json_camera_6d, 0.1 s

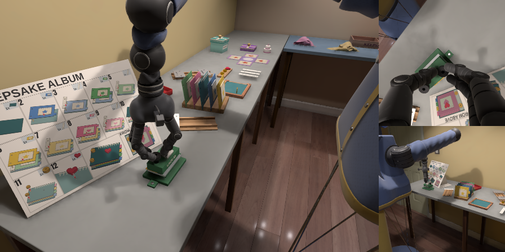R -92 70 662, 0 84 54, -96 15 -25, 17, tips 0 -21 176, 15 14 175, -15 22 178. Base. Camera 509, 1 -84 -54
{"arm": {"position": [-0.092, 0.070, 0.662], "rotation": [0.291, 0.513, -0.808, -0.957, 0.152, -0.248], "gripper": 0.017, "thumb": [0.000, -0.021, 0.176], "index": [0.015, 0.014, 0.175], "middle": [-0.015, 0.022, 0.178]}, "base": [0.000, 0.000, 0.000]}

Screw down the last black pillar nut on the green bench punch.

{"arm": {"position": [-0.092, 0.068, 0.663], "rotation": [0.655, 0.408, -0.637, -0.756, 0.349, -0.554], "gripper": 0.024, "thumb": [0.000, -0.024, 0.176], "index": [0.015, 0.020, 0.176], "middle": [-0.015, 0.024, 0.177]}, "base": [0.000, 0.000, 0.000]}
